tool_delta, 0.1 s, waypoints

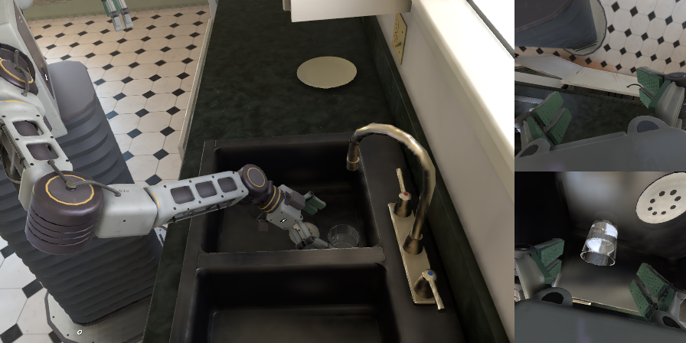R 72 840 652, 72 70 -5, 8 0 100, 112. L -458 502 1200, 0 100 0, -44 0 90, 112. Camera 1702, -7 69 72, 100 10 0

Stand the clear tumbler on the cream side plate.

R503502517500500500500 L500500500500500500500
